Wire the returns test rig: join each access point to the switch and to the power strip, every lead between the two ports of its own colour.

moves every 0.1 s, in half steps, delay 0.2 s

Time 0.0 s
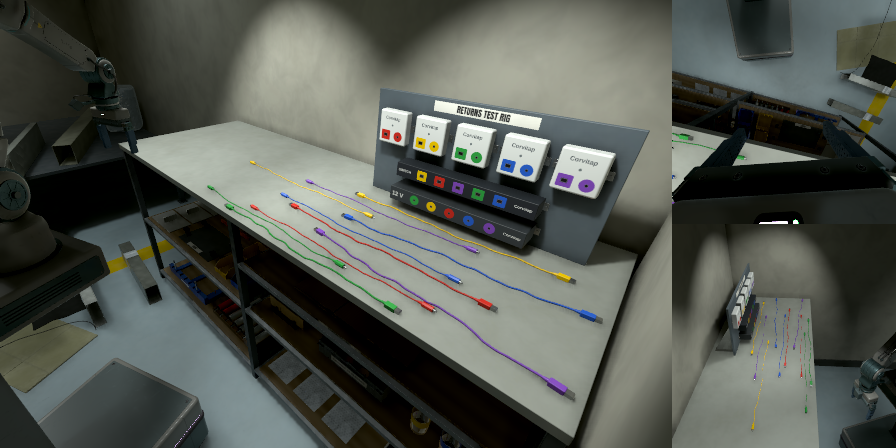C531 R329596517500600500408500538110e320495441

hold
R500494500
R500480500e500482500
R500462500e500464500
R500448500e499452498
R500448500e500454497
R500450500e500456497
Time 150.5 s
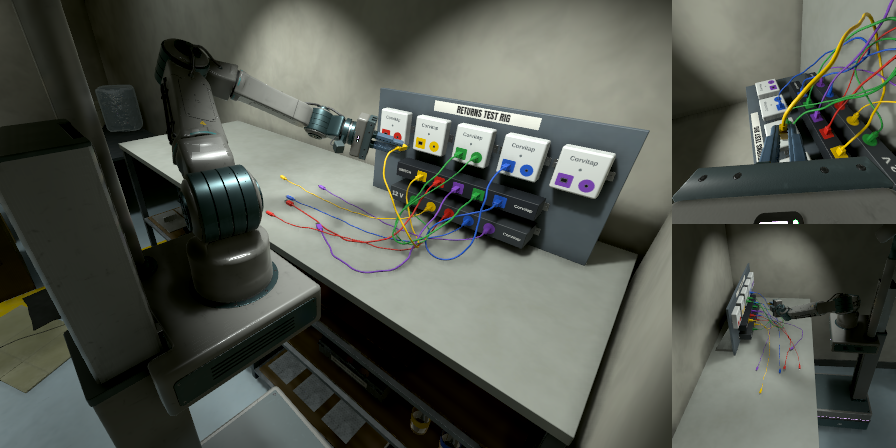C531 R547577478596518481484598514011e418528454

R559528604485482482500
R548522575491488489500
R536516546
R520508520
hold
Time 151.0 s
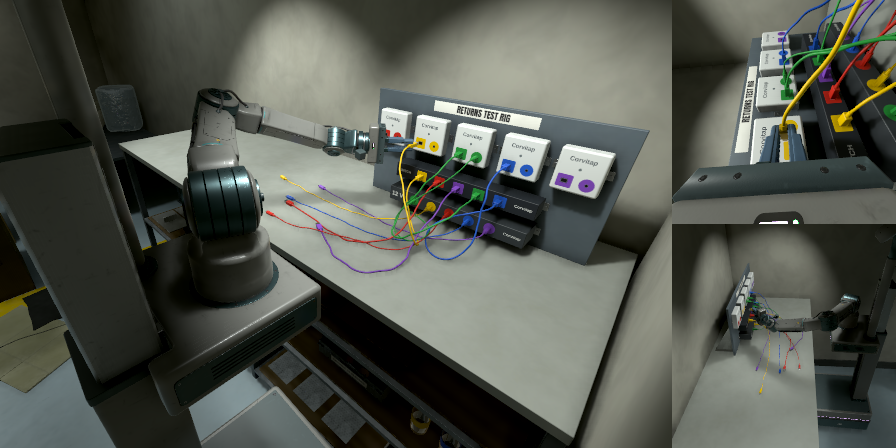C531 R560583504600501494499600500011e427554468

hold
hold
R502500506
R503504516500500497500
R502508521
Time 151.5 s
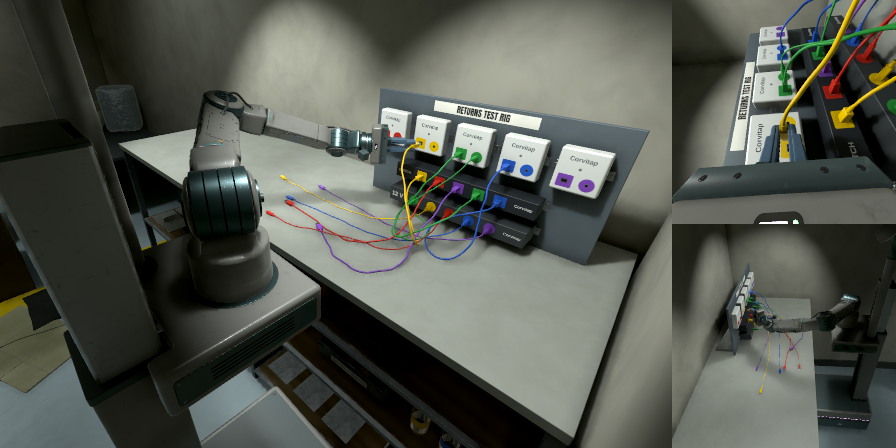C531 R562584505600501495499600500011e430555469

R502508521
R507504518
R513500515
R514500514
R513500512
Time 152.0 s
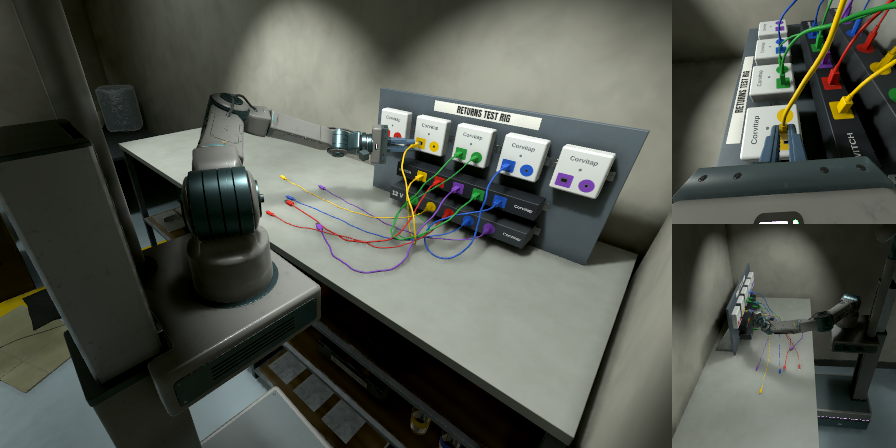C531 R563585510600499494501600500011e433557470

R512500511
R512498511
R509498508
hold
hold
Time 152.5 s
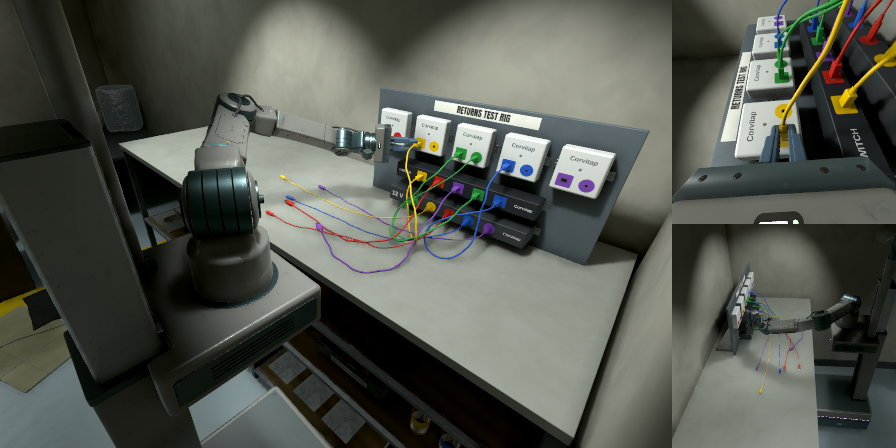C531 R565586513600500494500600500011e437557471

R511498509
R514498514
R520498517
R520498517
R519498516
hold
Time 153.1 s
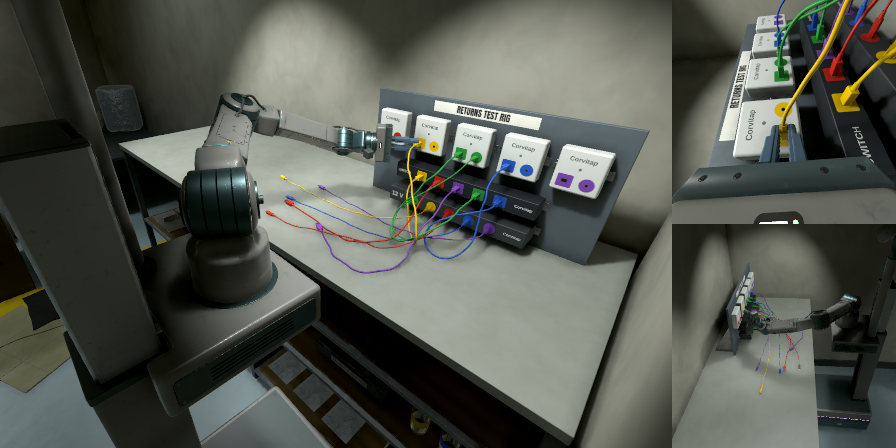C531 R566586514600500493500600500011e440557471

R517498517
hold
hold
R512498511
R507498505
R503498500
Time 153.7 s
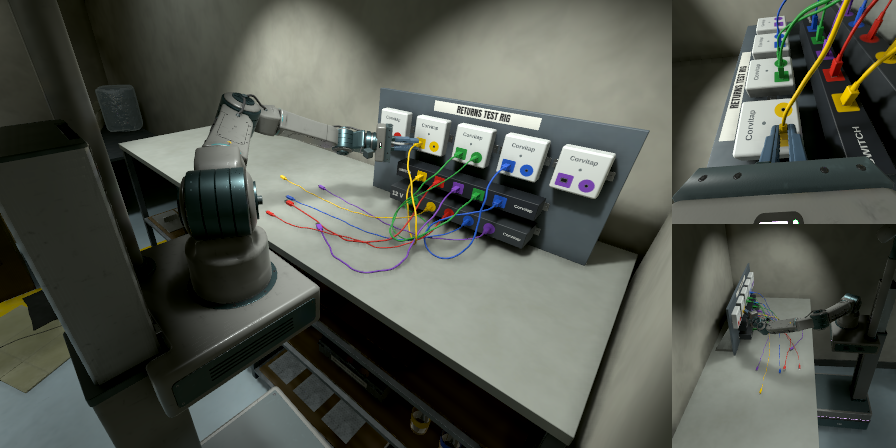C531 R566586514600500492500600500011e441557471

R500498497
R500498497
hold
R500498497
hold
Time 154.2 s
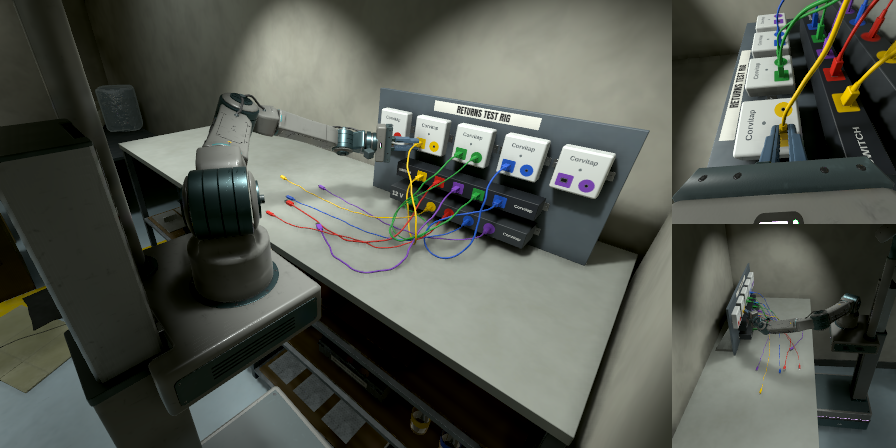C531 R566586514600500494500600500011e439557471

hold
R499498496500500500513
hold
hold
hold
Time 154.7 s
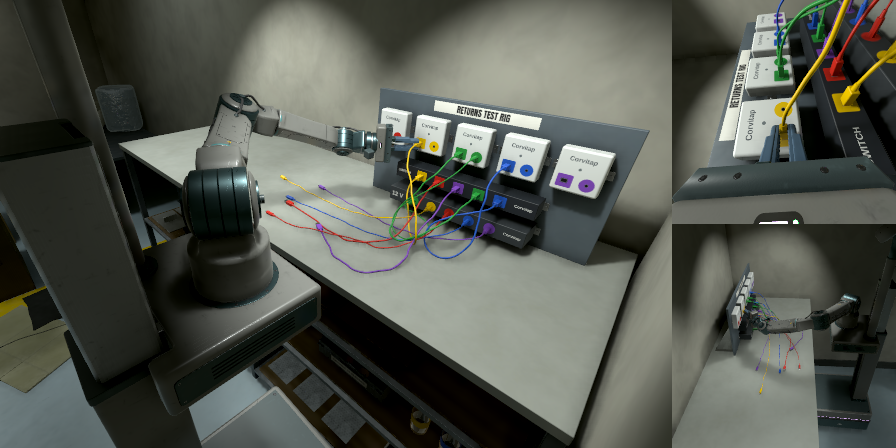C531 R566586514600500495500600500016e438557471

R490500503
R470500507501500502500
R444504505509498511500
R423510499521498524500
R417514492528498539500
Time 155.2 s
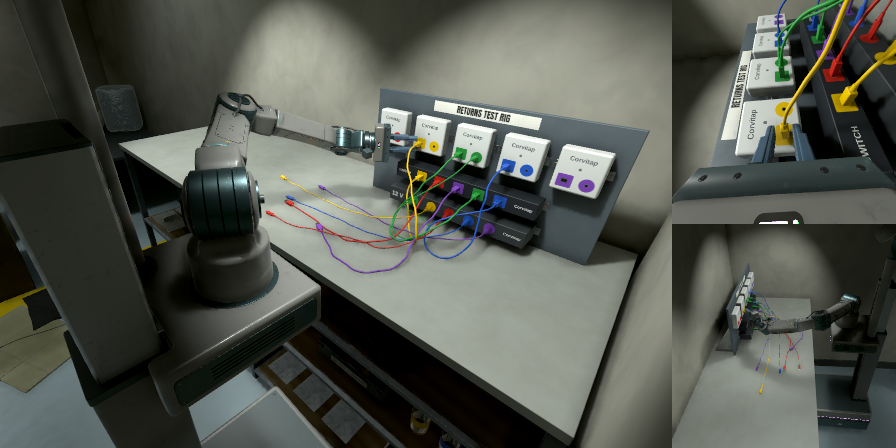C531 R564585514600500495500600500024e437556470

R423518489530498548500
R432518487527496553500
R434520487521496556500
R433518486515494555500
R436520486511494556500
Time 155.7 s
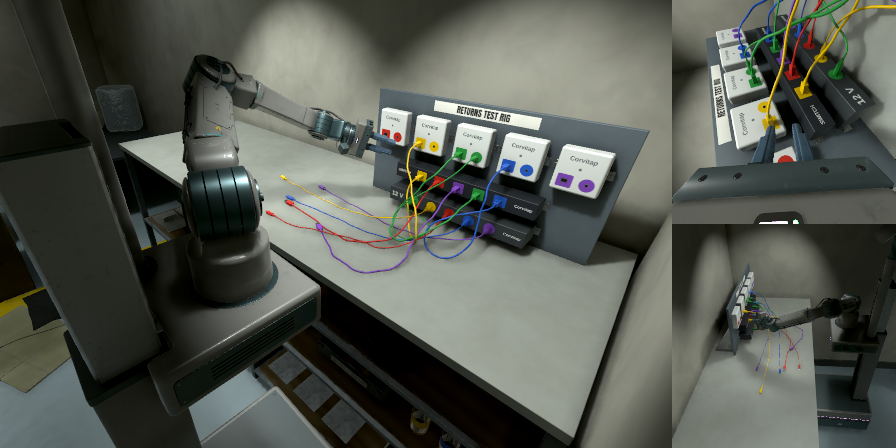C531 R545589512595532500468593520024e429533461

R434520487507490557500
R432522487502486558500
R426526487500482555500
R419530485498476554500
R413534484496472551500
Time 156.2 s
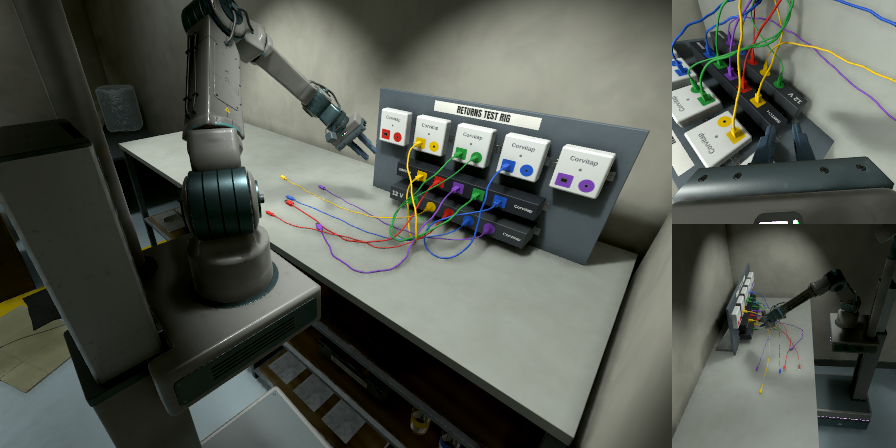C531 R528594509568572511428565522024e444503445

R411538484493466548500
R405542484492462546500
R401546482492460543500
R397548480492458541500
R391552480493454535500
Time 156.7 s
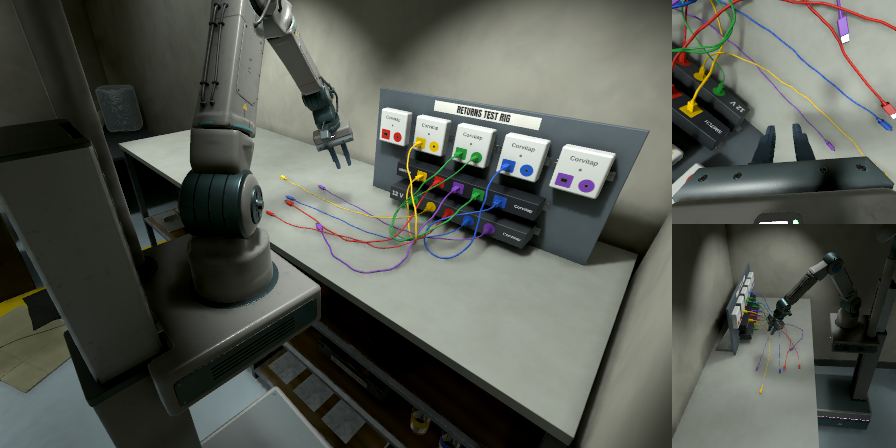C531 R506602505529594520405530498024e463492431

R385556479497450531500
R380558479504446526500
R378556477511446522500
R377556478517448520500
R384556478521452519500
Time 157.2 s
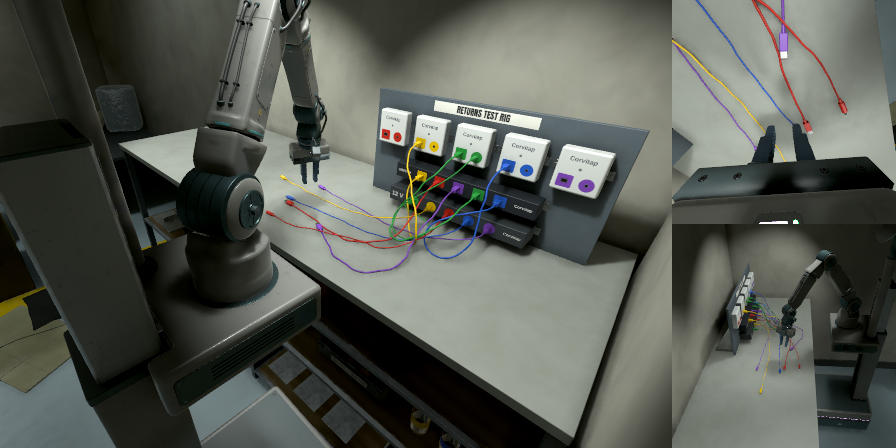C531 R478614500494598521409504459024e475492429

R394558480520456517500
R422554485514466514500
R455548493508480509500
R485532497
R496516498
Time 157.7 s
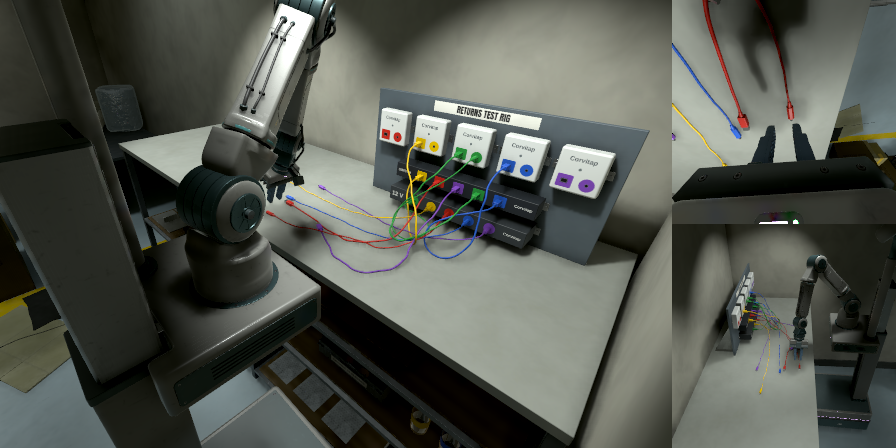C531 R452628495471592528432501427024e488501434

hold
hold
R502500499
hold
hold
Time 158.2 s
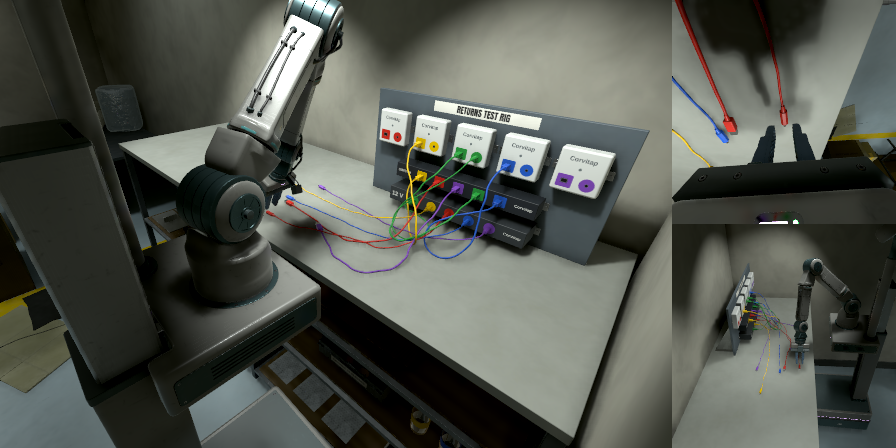C531 R449632495469591528434501425024e491505437

R498516501
R497532500
R497538500498498501500
R500532500
R500524500
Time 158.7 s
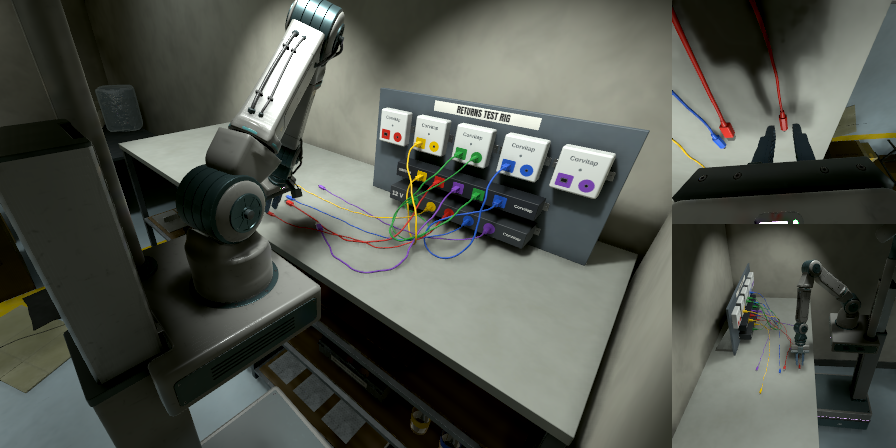C531 R449636495469591528434500425024e492507439

R500516500
R500508500
R500506500
hold
hold
R500506500500500500476
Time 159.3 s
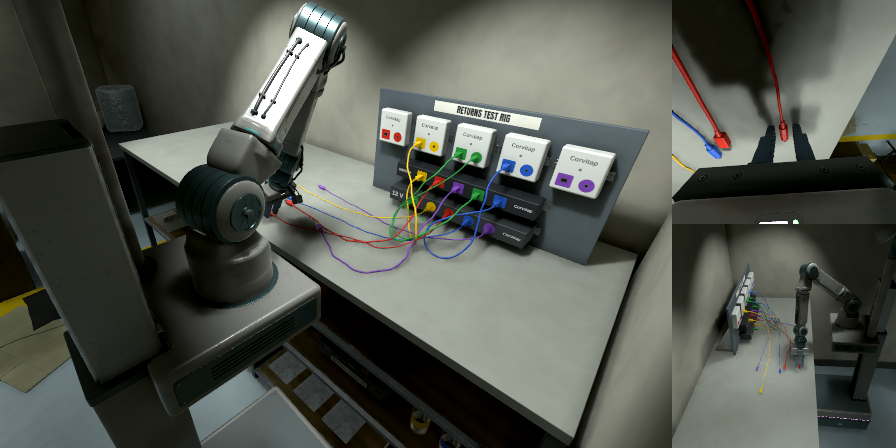C531 R449640495468591528435500424024e493511442

hold
hold
hold
R504494502500502500500
R511472504500506500500
R535446510500520500500
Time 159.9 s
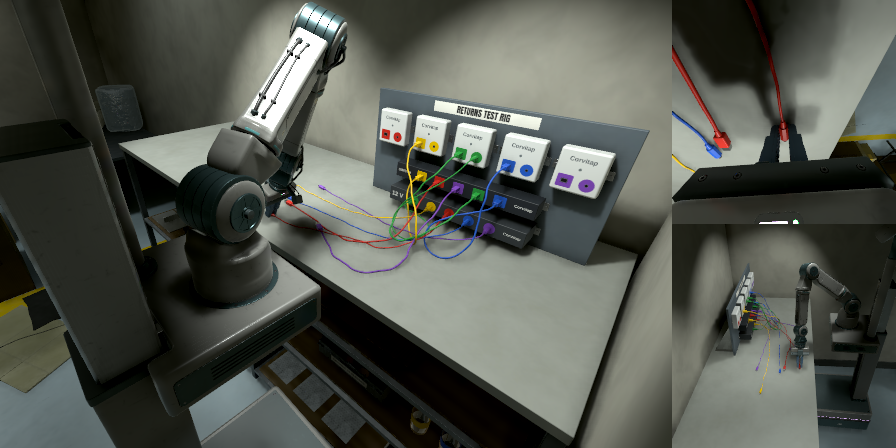C531 R449640495468591528435500424012e493511442

R572430517500538500500
R603428526500552500500
R618432528500558500500
R618436528499558498500
R617438530499558498500
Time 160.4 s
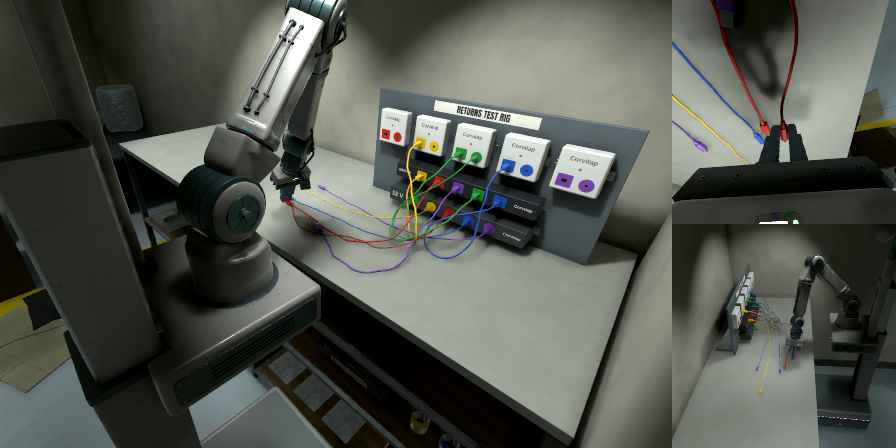C531 R465626499477591536416500445012e493501432

R617438530500560500500
R617436530500560500500
R617436530500560500500
R615436528500558497500
R615438528500560497500
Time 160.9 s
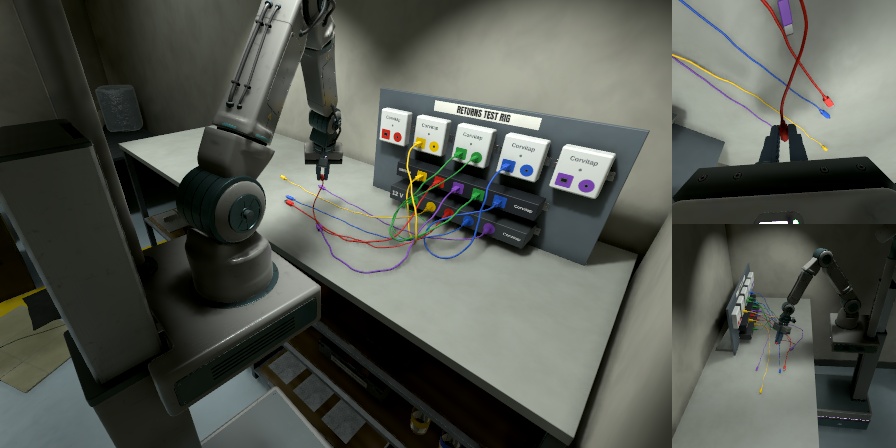C531 R494610506497591542400499494012e486493424

R617436530499560498500
R617438530499560498500
R618438528499558498500
R614444529500554497500e485528547
R608454535502548499500
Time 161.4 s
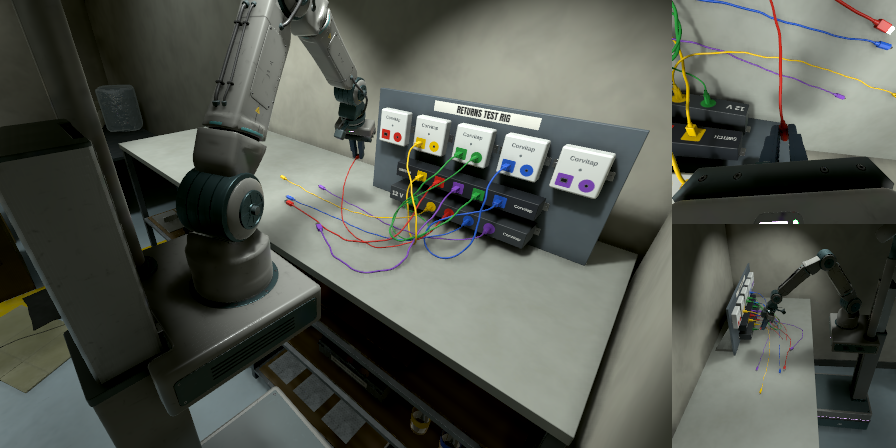C531 R522594514518591537410500544012e476492428

R586474537502536499500
R558494532
R530506520500506500500
R511506509
hold
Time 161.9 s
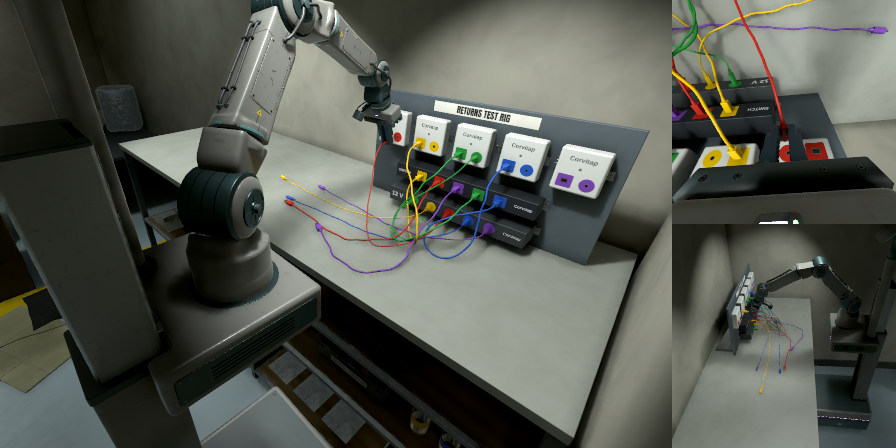C531 R543587522529591531427500568012e477500439

hold
hold
R506494510500500497500
R512488521
R515490524
R515496518
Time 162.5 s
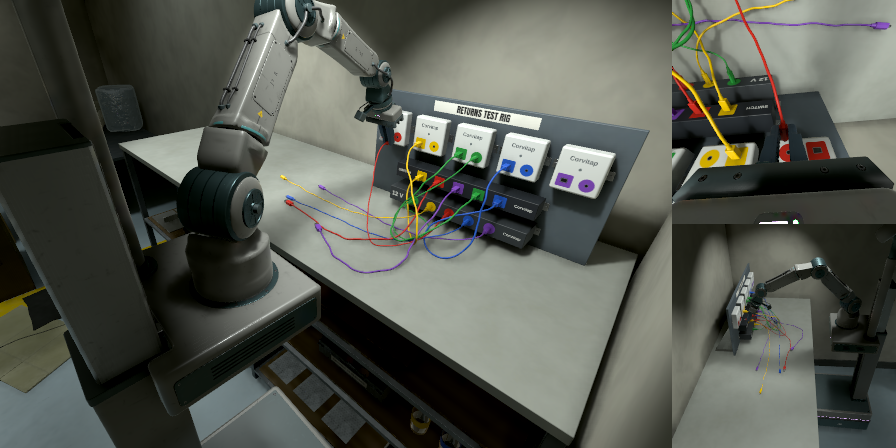C531 R545587523529591531427500569012e478502441

R513500512
R510498512
R510498512
R512500511
R513500512
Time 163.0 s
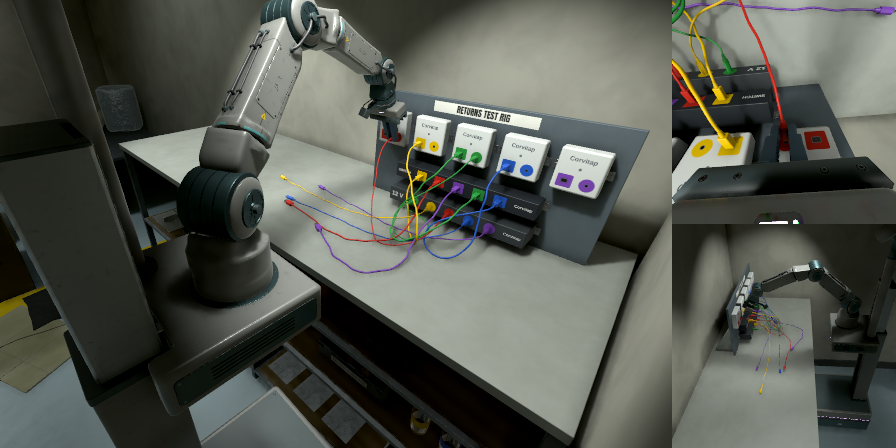C531 R548586528529591531427500569012e480506444

R516500516
R518500519
R520500520
hold
hold
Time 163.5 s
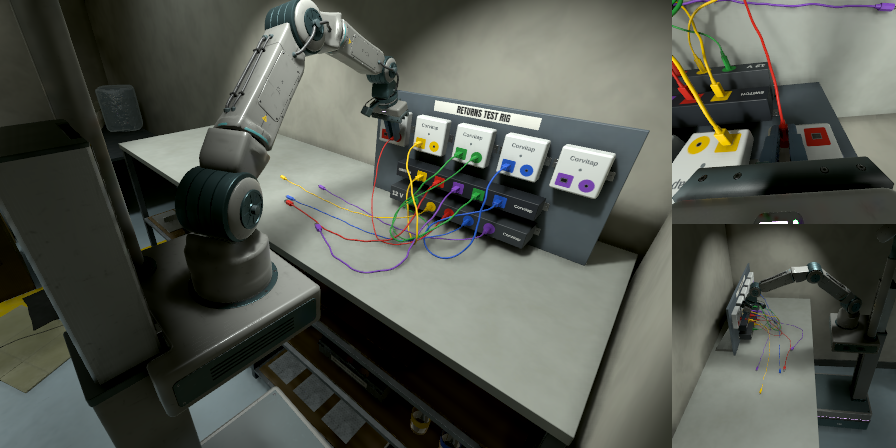C531 R549586530529591529427501569012e482509445

R510502512
R505502506
R501500502
R499500498
R497500497
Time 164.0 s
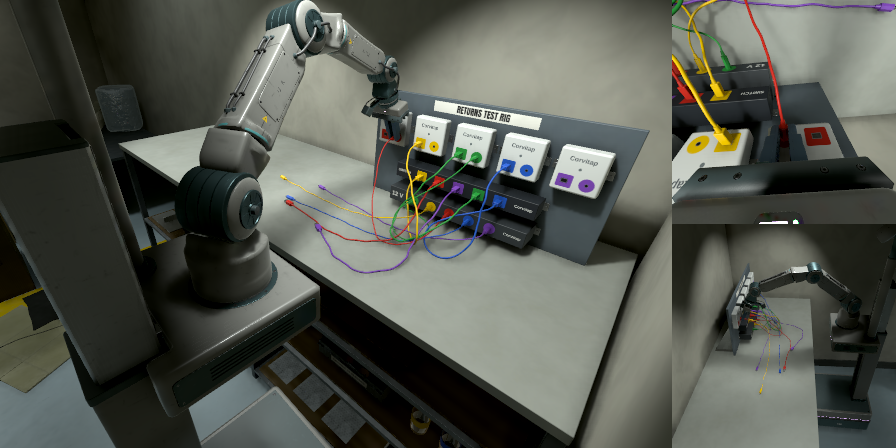C531 R549586530528591529427500569012e482509445

hold
hold
R499500498500500500514
hold
hold
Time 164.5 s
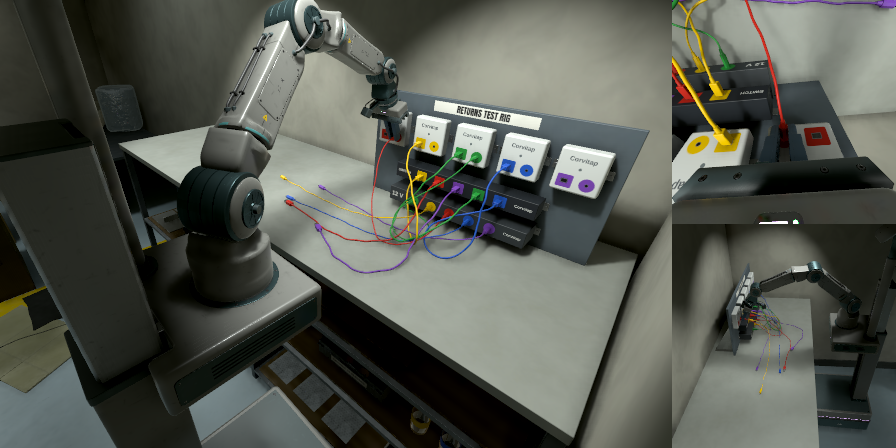C531 R549586530530590531427500569012e481507445

hold
R500496497
R492482494500498500500
R477470488500492500500
R440478482500476500500
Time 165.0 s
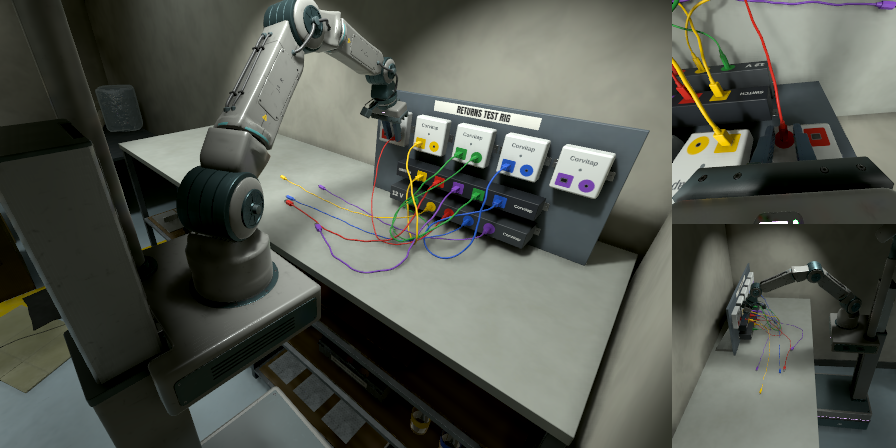C531 R549586529530590531427500569026e481507444

R407498479500458500500
R387518481500446500500
R388528482500444500500
R392540484498444501500
R391548485498444501500
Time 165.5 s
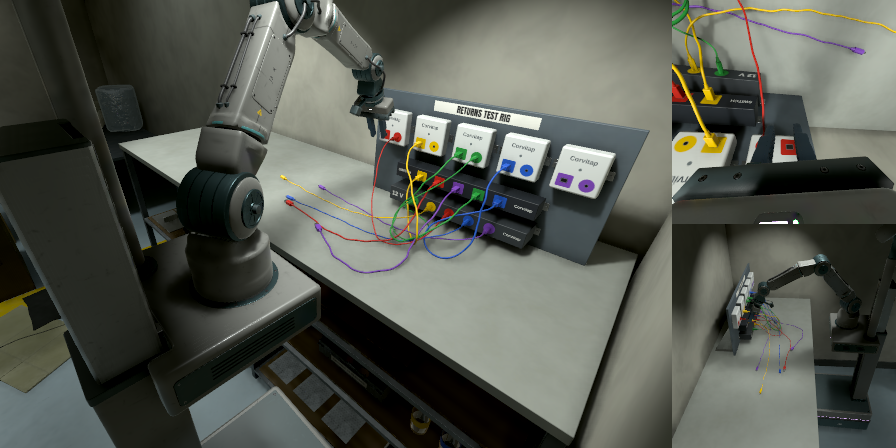C531 R533583525522590538413501549026e477497435

R391556485498442501500
R389560484498444501500
R389566484498444501500
R389570484498444501500
R391574485498444501500
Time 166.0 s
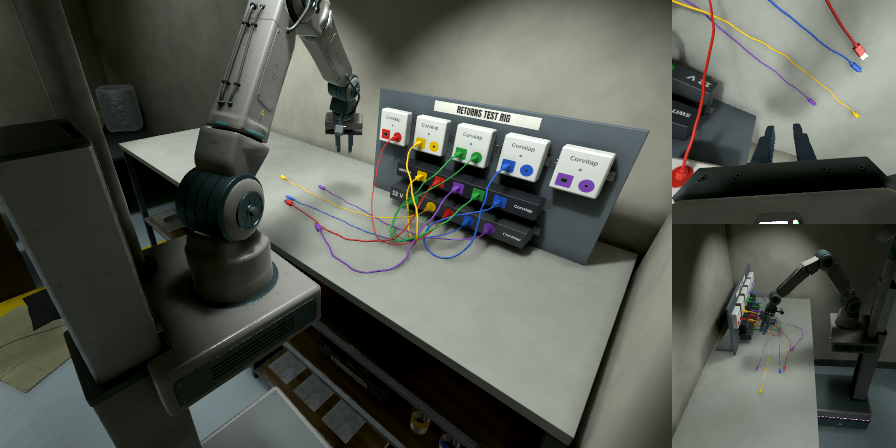C531 R505595521502590543400501502026e479493428

R392578484498444501500
R393580485500444503500e527536535
R396582486500446503500e525544542
R407582487500452500500e522548544
R424578488500462500500
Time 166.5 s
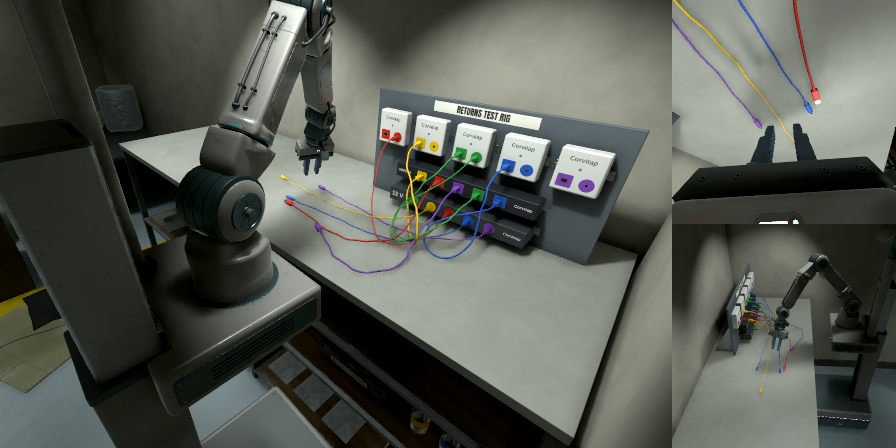C531 R478614517482591538411501455026e486499433

R454562492500476500500
R479544497
R496522498
R500508500
hold
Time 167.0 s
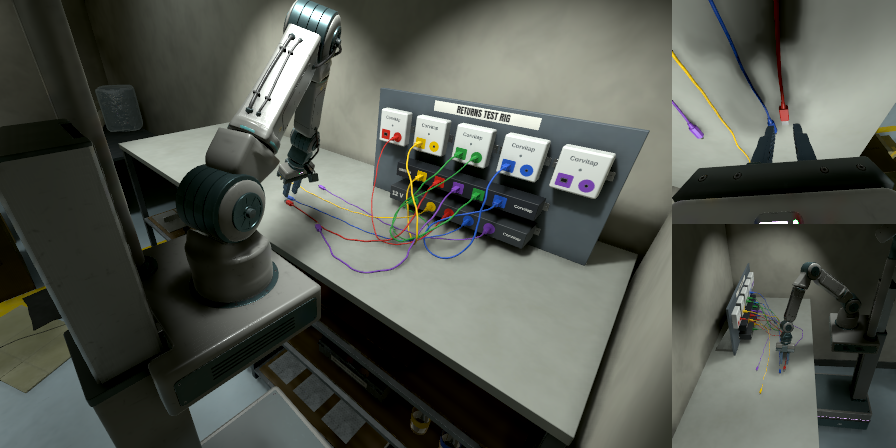C531 R462631515472591531427500432026e490509442

hold
R500516500
R500530500501498502500
R500536500
R503528500
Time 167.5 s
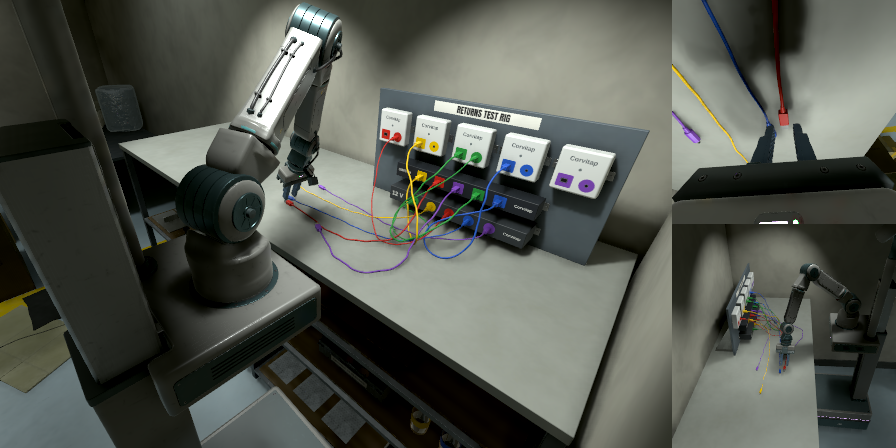C531 R462634514472591531427500432026e491511443

R499520498
R500516500
R500510500
hold
hold
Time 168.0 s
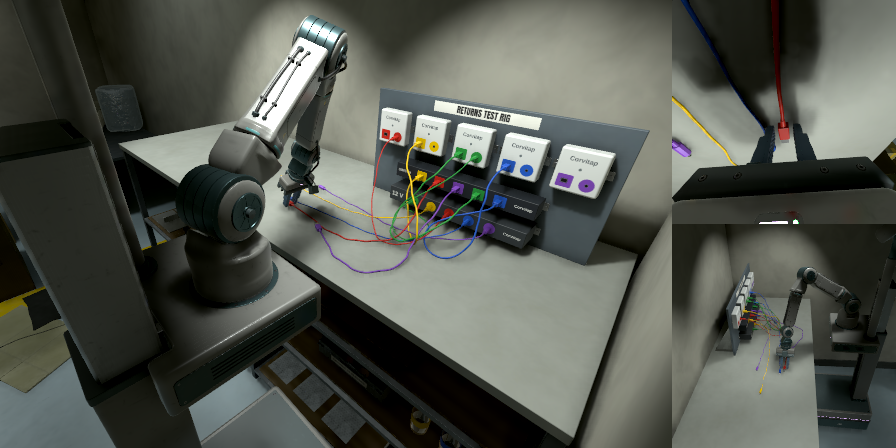C531 R462640515471590531427500432026e493516446

R502506499498500501474
hold
hold
R499506498499500498500
R502494499
R506472500499504498500
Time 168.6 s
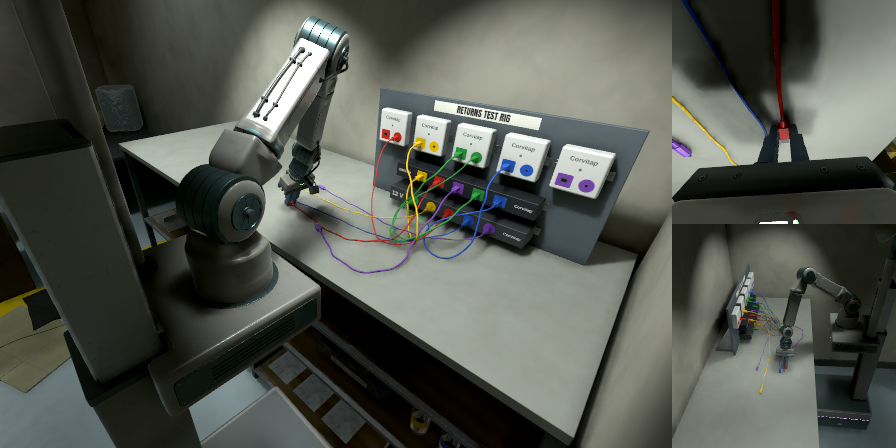C531 R462640515470590531427500432014e494516446

R525440505500514500500
R549412508500532500500
R573398512500546500500
R583396514500552500500
R587404516500554500500
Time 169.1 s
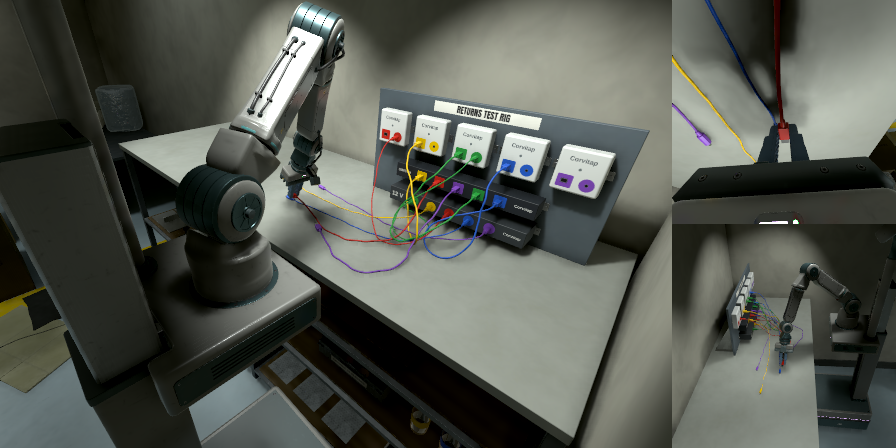C531 R467630516474591534421500439014e491508441

R588412517499556498500
R589422516499556498500
R587430516499556498500
R588440514500556500500
R587446516502556499500
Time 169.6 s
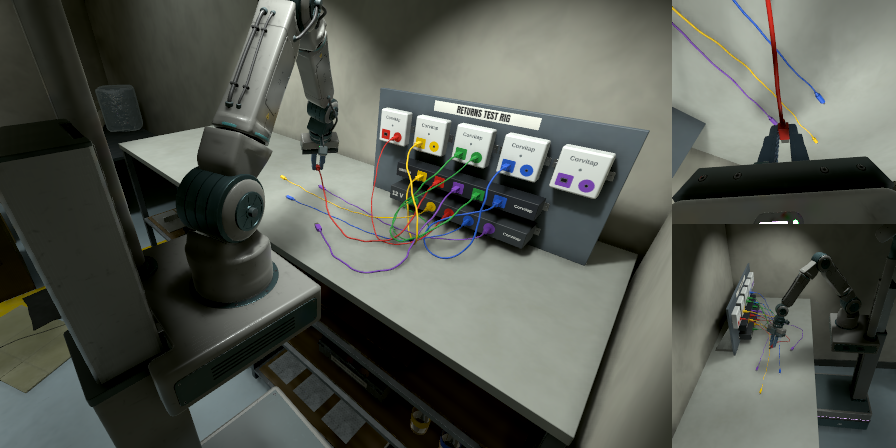C531 R488606520492591541402500482014e480495431

R588452514500556497500
R588454514499556498500
R588456514499556498500
R588458517502556499500
R586464519502554499500
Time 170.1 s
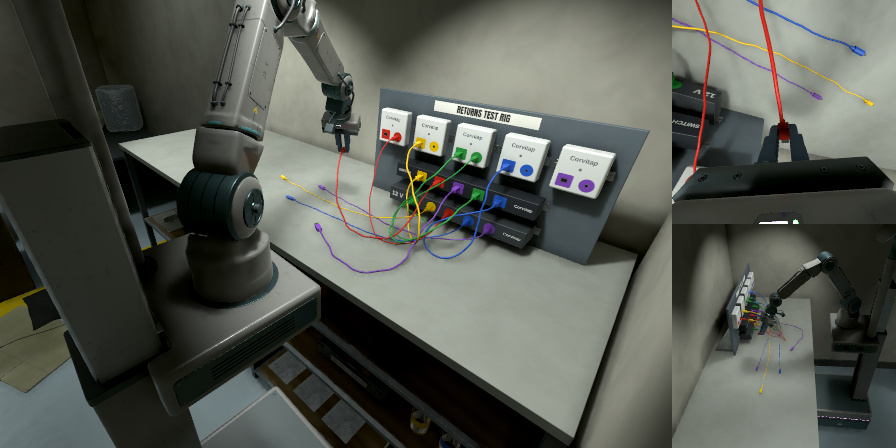C531 R510593523512591540404500529014e471494432

R586474524500548500500
R573488527499536498500
R552502527
R527506519502506499500
R511504509
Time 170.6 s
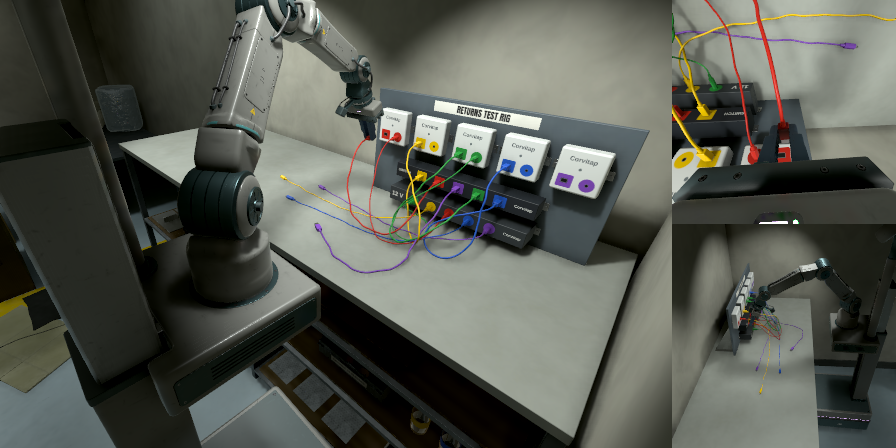C531 R531585529527591531425500566014e469501442

hold
hold
R508498509e501510510
R519498516
R522498520
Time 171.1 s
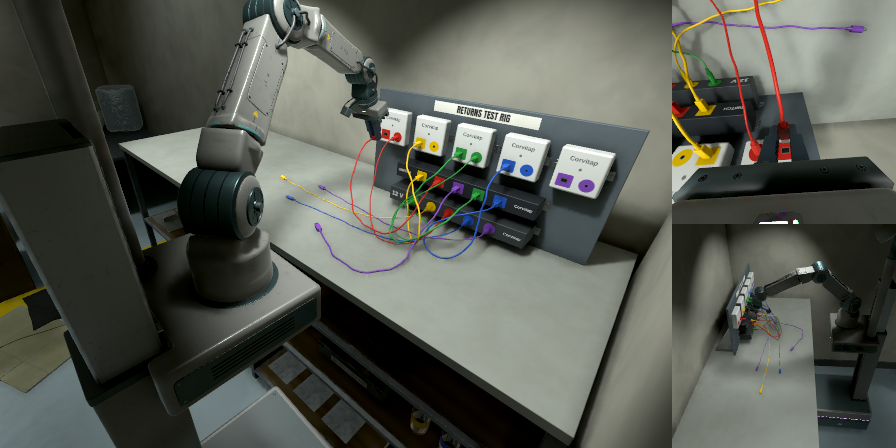C531 R534586532529591531427500568014e471504445

R520500517
R514498514
R512500514
R512500514
R513500515
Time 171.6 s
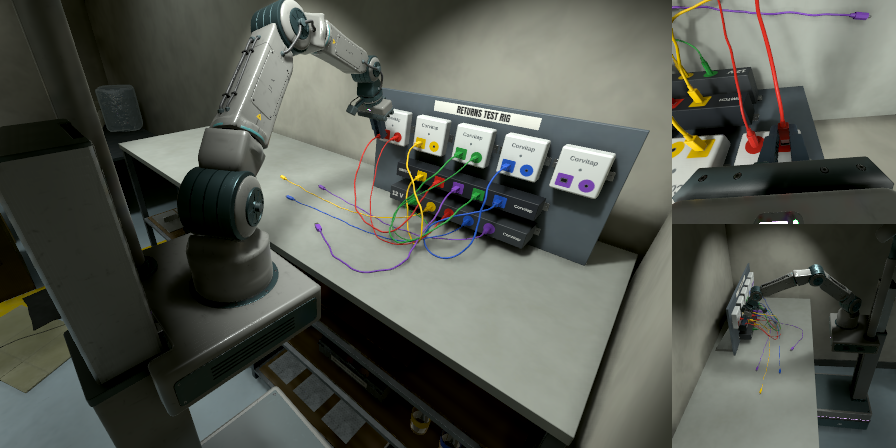C531 R539586536529591531427500568014e474509448

R514500517
R514502517
R518502521
R519502523
R517502520
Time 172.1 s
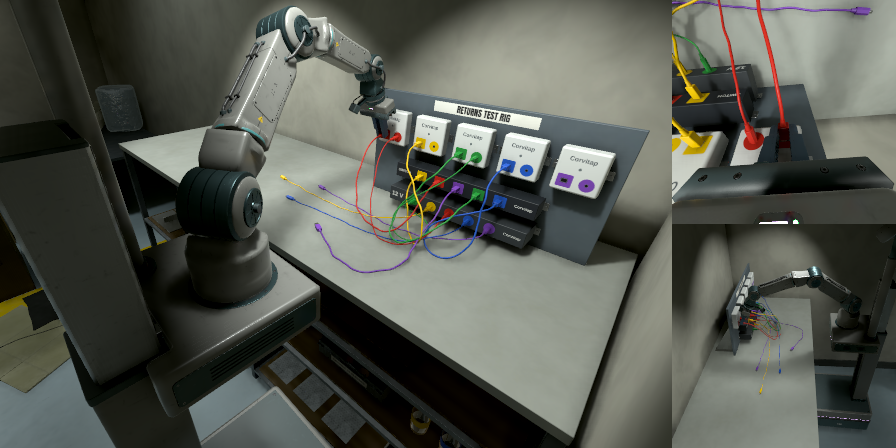C531 R540586538528591529427500568014e476512450

hold
hold
R509502514
R504502507
R500502503
R497502500
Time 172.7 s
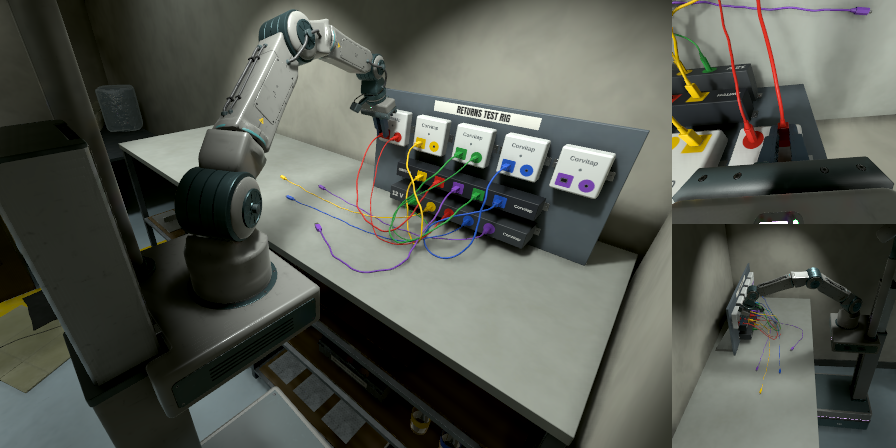C531 R541586538527592529427500568014e477513451

R497502497
hold
hold
R500500500500500500500
hold
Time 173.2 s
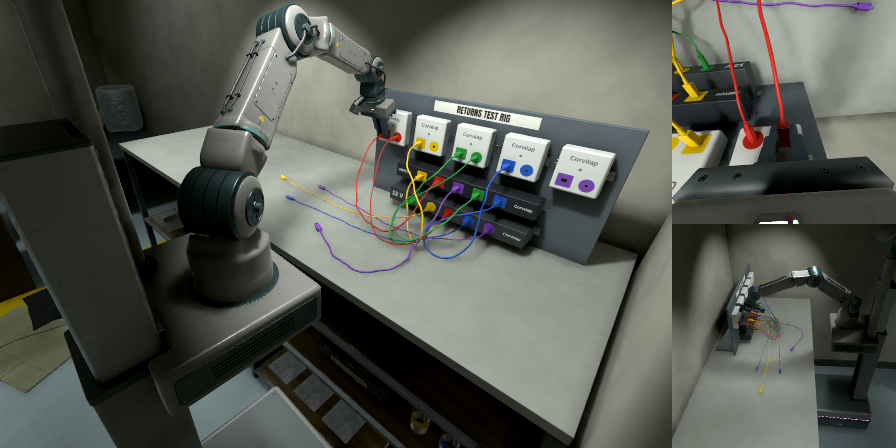C531 R541586538529591531427500568014e476511450

hold
hold
R499500498500500500515
hold
R499498498
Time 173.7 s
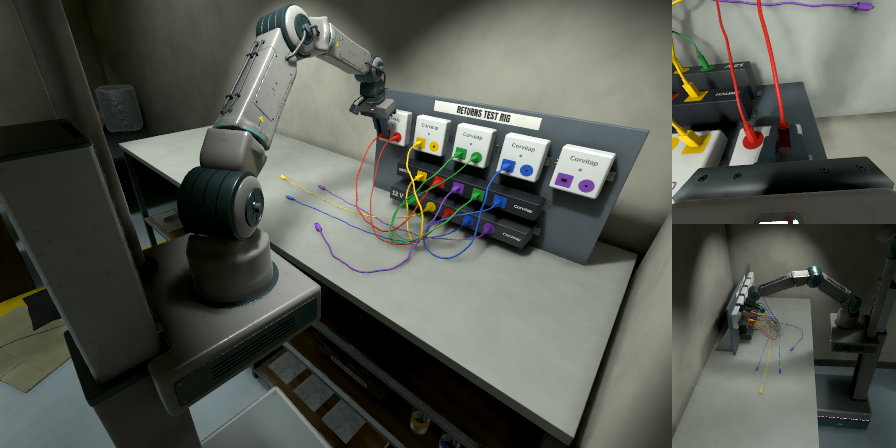C531 R541586538529591531427500568016e476511450

R494486492500498500500
R482472481500494500500
R457476452500478500500
R434494422502460499500
R422520401503446497500
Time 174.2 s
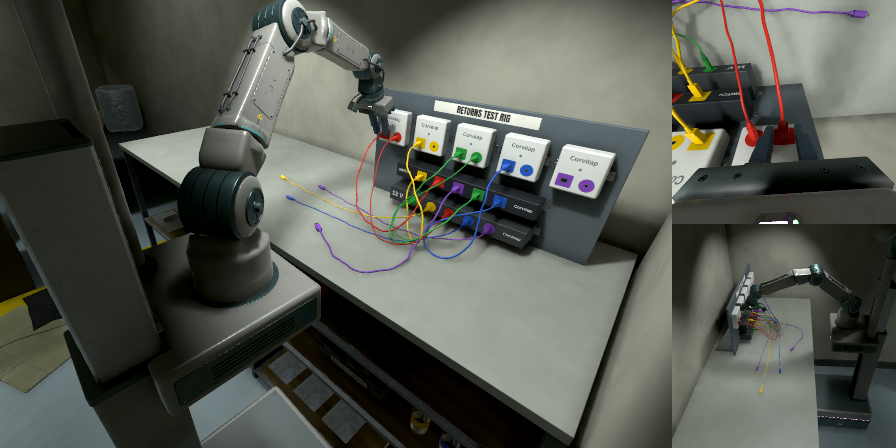C531 R538582536528591532425500566029e475508448

R419536395504442499500
R419552398503442500500
R422560401501444502500
R421566404501444502500
R424572407503444500500
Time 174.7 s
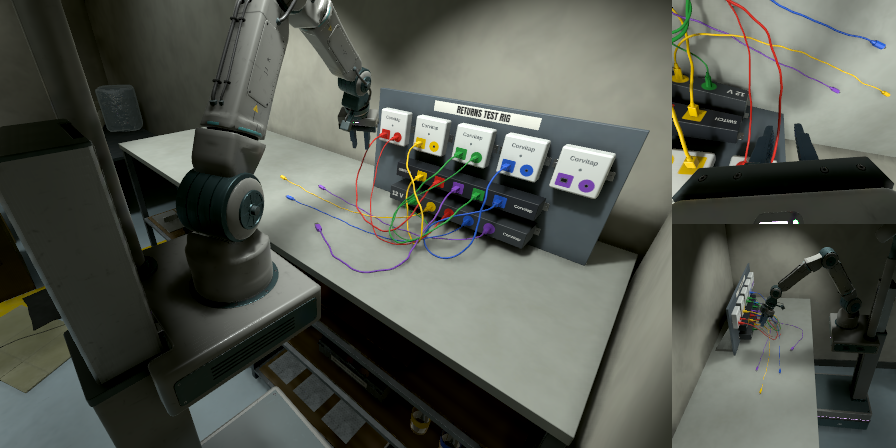C531 R519590512512589544403500526029e475490425

R425578409504446502500
R427582410503448503500
R428584412503448503500
R429586416503448503500
R439586428504456502500
